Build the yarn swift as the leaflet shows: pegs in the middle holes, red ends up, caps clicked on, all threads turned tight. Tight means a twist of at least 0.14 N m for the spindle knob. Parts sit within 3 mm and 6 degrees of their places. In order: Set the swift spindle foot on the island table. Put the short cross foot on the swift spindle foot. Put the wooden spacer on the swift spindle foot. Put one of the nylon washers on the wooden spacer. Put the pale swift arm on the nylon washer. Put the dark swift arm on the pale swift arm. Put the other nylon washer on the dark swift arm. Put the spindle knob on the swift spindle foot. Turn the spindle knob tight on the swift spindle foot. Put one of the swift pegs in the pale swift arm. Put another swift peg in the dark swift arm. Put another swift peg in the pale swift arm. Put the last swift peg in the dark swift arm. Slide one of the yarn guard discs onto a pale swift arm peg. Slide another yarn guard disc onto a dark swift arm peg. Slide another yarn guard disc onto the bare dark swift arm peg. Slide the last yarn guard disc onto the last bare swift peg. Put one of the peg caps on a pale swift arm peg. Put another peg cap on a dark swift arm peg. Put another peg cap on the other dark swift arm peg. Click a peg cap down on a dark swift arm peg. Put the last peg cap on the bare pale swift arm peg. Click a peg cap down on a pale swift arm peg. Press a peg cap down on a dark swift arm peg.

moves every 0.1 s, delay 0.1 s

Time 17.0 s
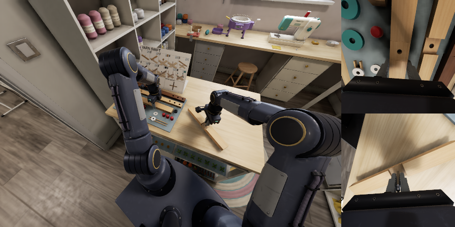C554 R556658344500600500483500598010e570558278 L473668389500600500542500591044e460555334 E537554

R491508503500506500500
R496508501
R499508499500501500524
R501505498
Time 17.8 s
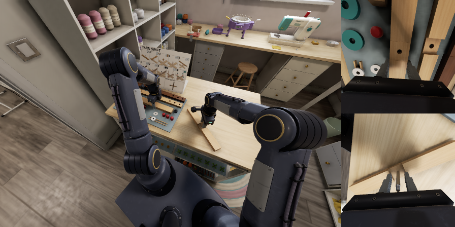C554 R553663346500600500491500600034e566561282 L473668389499600500542500591044e460555334 E537554

hold
hold
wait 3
L502498498
hold
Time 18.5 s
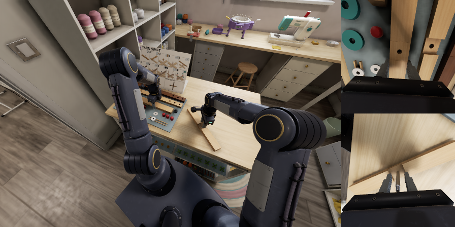C554 R553664346500600500491500600034e566561282 L473668389499600500542500591044e460555334 E537554

L501498498
hold
hold
R500486499 L500485499
R501471498 L501470499
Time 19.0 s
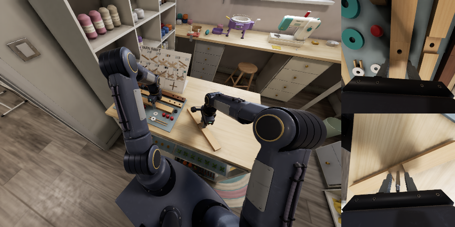C554 R553663346500600500491500600034e566561282 L473668389500600500542500591044e460555334 E537554

R501457497 L506457496501499500500
R504452494501500500536 L512451494500497500500
R515456483 L517447493500495500500
R528468471 L522452491500494500500
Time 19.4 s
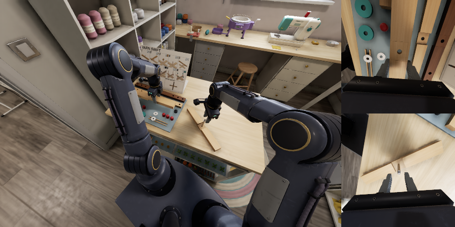C554 R555645344500600501491499600034e567554275 L477649388500600500539500592044e460548325 E537554

R534474465 L531467487500492501500
R535476464 L541482483500489501500
R535479464 L546495481500487500500
R536481462499500500500 L548501480500486500500
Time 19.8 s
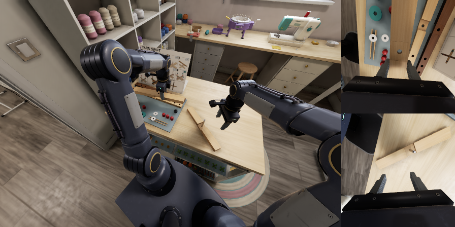C554 R569633330500600501491499600070e574545259 L492637382499600500524500597044e461544318 E537554

R536484462 L548503480500486500500
R537484462 L549504480500486500500
R538484461 L550503479500486500500
R537484461 L550503479500485500500
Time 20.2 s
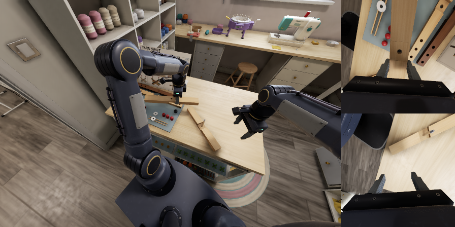C554 R585626314500600501491499600070e580540242 L513639374499600500503500600044e468544320 E537554

R537485461 L551503479501485500500
R536486462 L549504480501486500500
R537488462 L549504480500486499500
R537491461 L549503480500486499500
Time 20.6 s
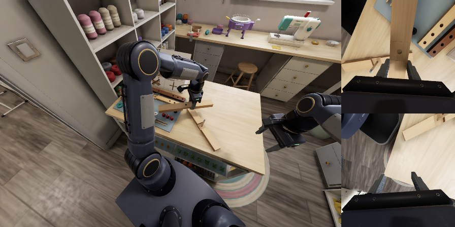C554 R602620298500600501491499600070e583538227 L536641366499600500480500598044e479545323 E537554

R533495465 L544503482500487500500
R529496469 L538502484500489500500
R522497476 L528501488500492500500
R514498484 L519500492500494500500
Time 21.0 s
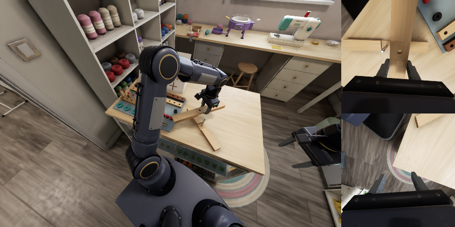C554 R616618284500600501491499600070e583538216 L554643359499600500462500593044e493548324 E537554

R507498492 L509500496
hold
L499499499
hold
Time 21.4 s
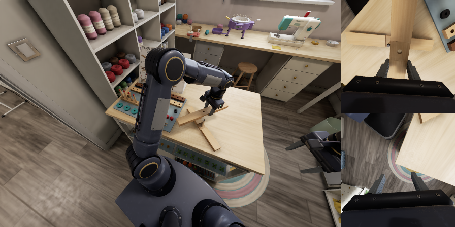C554 R619617281500600500491500600070e583538214 L558643358499600500459500591044e497549324 E537554

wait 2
R498500500 L498499500
hold
L498499500
hold
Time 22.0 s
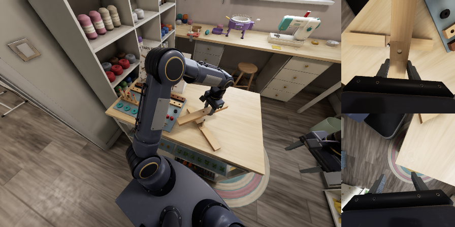C554 R619618281500600500491500600070e583538214 L558643358499600500459500591044e497549324 E537554

hold
hold
L502500490
L506501481
L506503481
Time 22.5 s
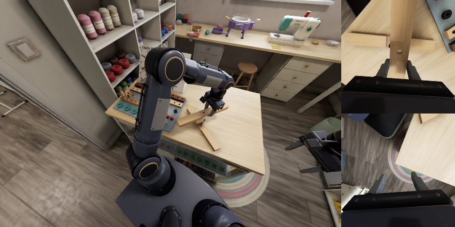C554 R619618281500600500491500600070e583538214 L559644355499600500459500591044e497549324 E537554

L504505486
L502507492
L500508497
L499509499
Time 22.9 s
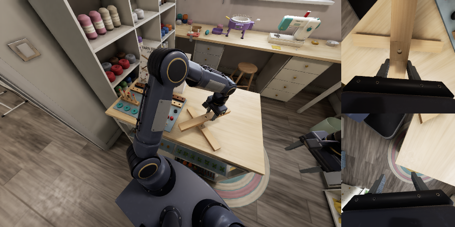C554 R619618281500600500491500600070e583538214 L561647350499600500459500591044e499549323 E537554

L499509500
L498510500
L499513499
L499519499
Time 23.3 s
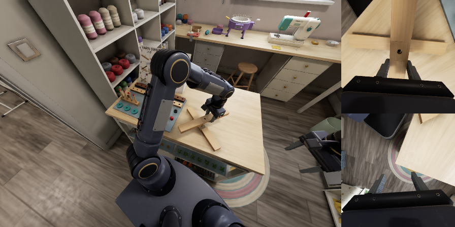C554 R619618281500600500491500600070e583538214 L560652350499600500459500591044e500550324 E537554

L499526500
R499499500 L499528499
L499525499
L499519500
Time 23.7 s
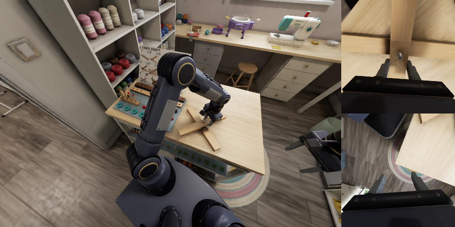C554 R619618281500600500491500600070e583538214 L561663350499600500459500591044e505554326 E537554

L499513500
L499509499
L499508499
L499504499
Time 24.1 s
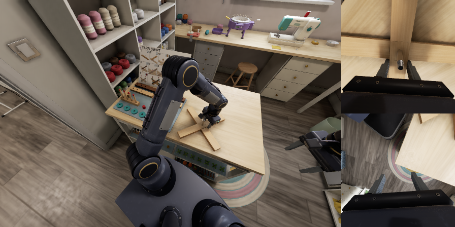C554 R619618281500600500491500600070e583538214 L560670350499600500459500591044e508557328 E537554

hold
hold
L499500499500500500512
hold
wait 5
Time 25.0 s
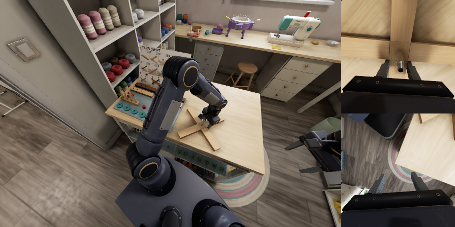C554 R619618281500600500491500600070e583538214 L560671350499600500459500591045e508557329 E537554

hold
hold
hold
L499486500
L498471501500499499496
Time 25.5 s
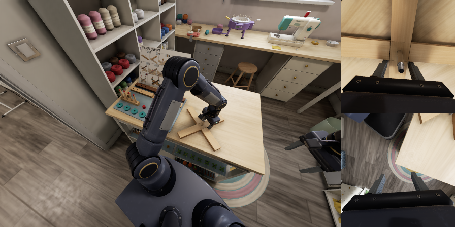C554 R619618281500600500491500600070e583538214 L560671350499600500459500591056e509557329 E537554

L493457503
L486452506500498500500
L476458511500496500500
L465468515499495501500
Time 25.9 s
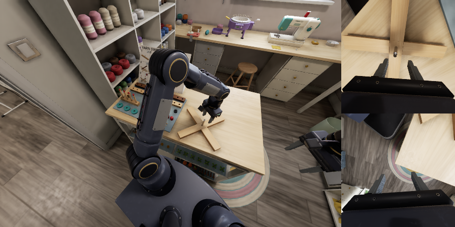C554 R619618281500600500491500600070e583538214 L556652352500600500457500590052e499550325 E537554

L456484520499494501500
L452497523500493500500
L449502523500493500500
L449503523500493500500
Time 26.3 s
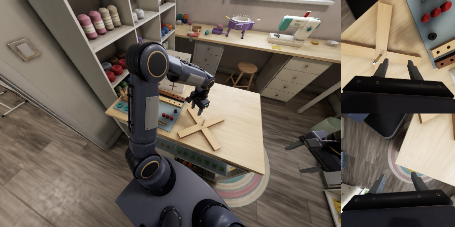C554 R619618281500600500491500600070e583538214 L537646361500600500448500585052e485545322 E537554

L451503523500493500500
L450503523501492500500
L449503523501492500500
L449503523500493501500
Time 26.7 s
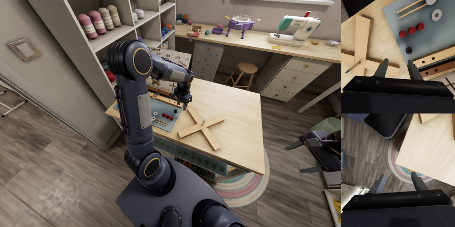C554 R619618281500600500491500600070e583538214 L515648371501600500439500579052e474544322 E537554

L450503523500493501500
L449503523500493500500
L451503523500493500500
L450503523500493500500
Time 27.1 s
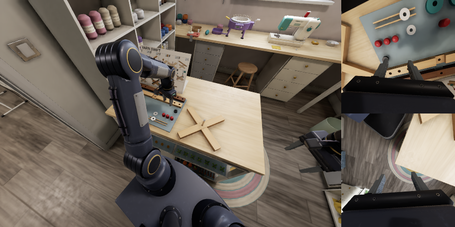C554 R619618281500600500491500600070e583538214 L493649381500600499431501572052e468545322 E537554

L450503523501493500500
L449503523501493501500
L450503523500493500500
L449503523500492500500
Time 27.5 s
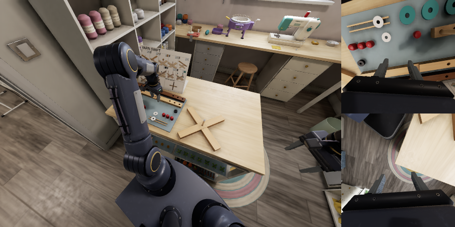C554 R619618281500600500491500600070e583538214 L471651391500600500423500564052e463548326 E537554

L449503523501492500500
L450503523501493500500
L449503523500493501500
L450504523500493501500
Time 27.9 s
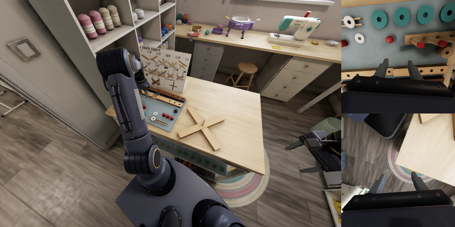C554 R619618281500600500491500600070e583538214 L448653401501600500417501555052e459554333 E537554

L450504523501493500500
L451504522501493500500
L454503520501493500500
L461503517500494500500
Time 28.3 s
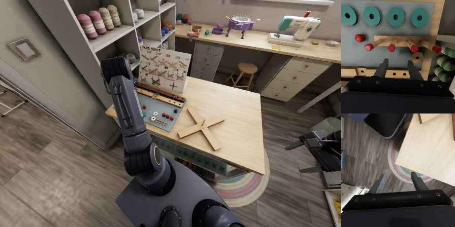C554 R619617281500600500491500600070e584538214 L426655411501600500411501546052e452565342 E537554

L470502513500496501500
L481501509501497501500
L490499504
R500500498
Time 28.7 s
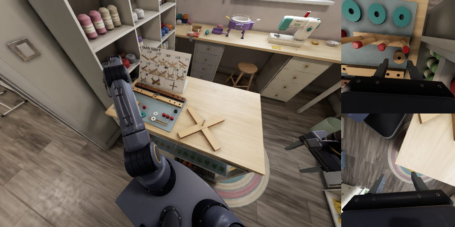C554 R619617281500600500491500600070e584538214 L414656417500600500408500540052e447576348 E537554

hold
L501499499
hold
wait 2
L502498499
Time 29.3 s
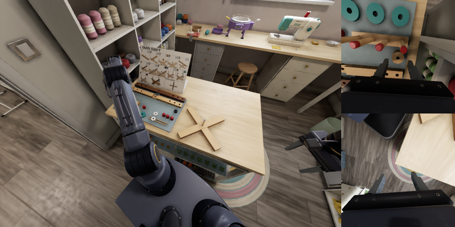C554 R619618281500600500491500600070e584538214 L414656417500600500408500540052e446577348 E537554

hold
hold
hold
L499507498500498500500
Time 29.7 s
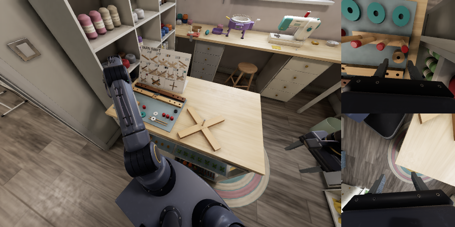C554 R619618281500600500491500600070e583538214 L415656417500600500408500540052e446577348 E537554

L499515497500495500500
L500517497
L500516498
L500514499
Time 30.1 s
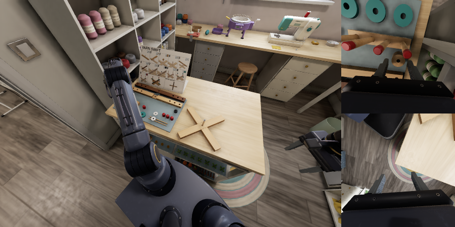C554 R619618281500600500491500600070e584538214 L414661416500600500407500536052e446578349 E537554

L500510499500500500460
L500505499500500500460
L500502499500500500460
hold
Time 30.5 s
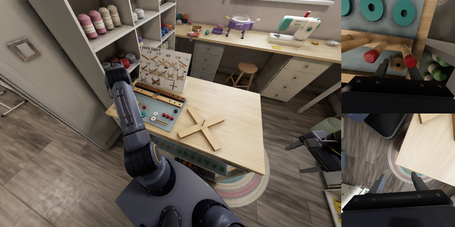C554 R619618281500600500491500600070e584538214 L414666416500600500407500536052e446581350 E537554

hold
L501499498500500500463
hold
hold
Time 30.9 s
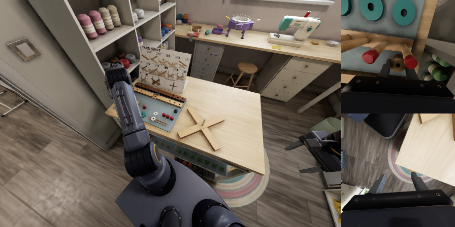C554 R619618281500600500491500600070e584538214 L414667416500600500407500536037e446581350 E537554

hold
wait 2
L502486498
L508475495
L523473487
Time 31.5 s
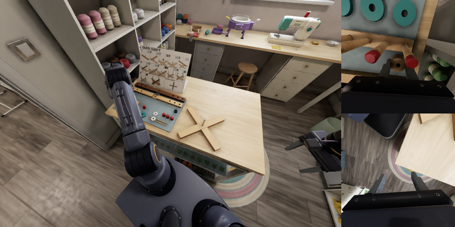C554 R619618281500600500491500600070e584538214 L415665416500600500407500536037e446580349 E537554

L538478479
L545480475
L546481474500501500500
L546482474
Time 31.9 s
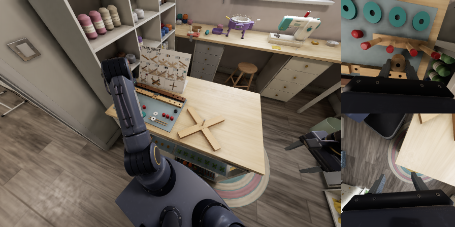C554 R619618281500600500491500600070e583538214 L429655409500600500407500536037e453564341 E537554

L546482474
L546484474
L547486474499501499500
L547487474
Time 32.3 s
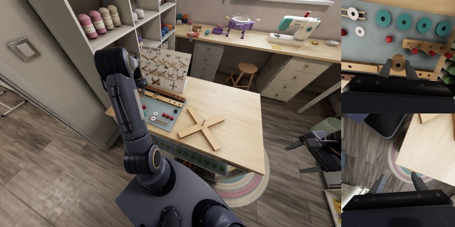C554 R619618281500600500491500600070e583538214 L450648399500600501407499537037e459552330 E537554

L548488474
L547488474
L546489475500501500500
L547489474
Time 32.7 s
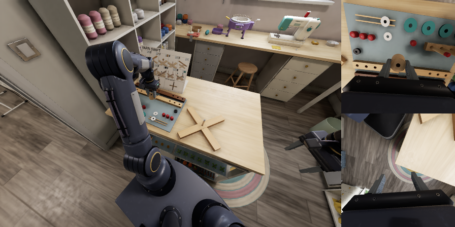C554 R619618281500600500491500600070e583538214 L470643388500600500407500537037e462545321 E537554

L547489474
L548488474
L547489474
L546489475500501500500
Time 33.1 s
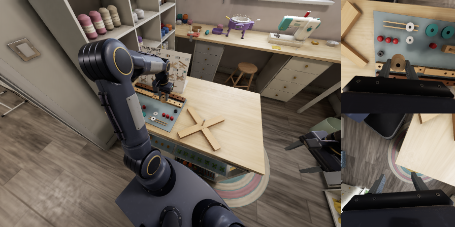C554 R619618281500600500491500600070e583538214 L492638377500600500408500538037e464541315 E537554

L547489474
L547489474
L546490474499501499500
L548492474
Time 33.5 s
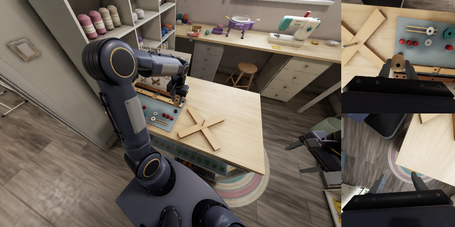C554 R619618281500600500491500600070e583538214 L512634367500600501408499539037e467540313 E537554

L547495474
L546496475
L546496475
L542496476500501500500
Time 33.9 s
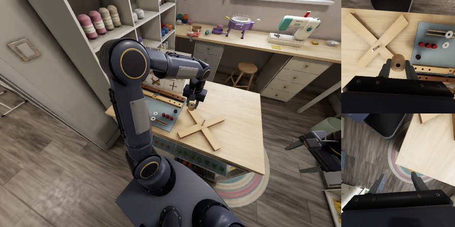C554 R619618281500600500491500600070e583538214 L533631356500600500408500540037e476540314 E537554

L537496479
L527497485
L518498490
L509499494
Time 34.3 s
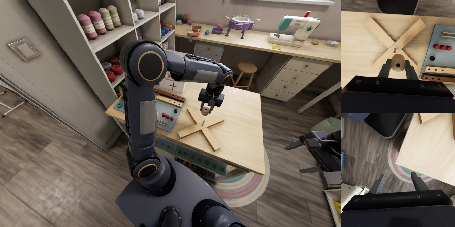C554 R619618281500600500491500600070e583538214 L550630348500600500409500541037e485541315 E537554

L502499498
hold
hold
hold
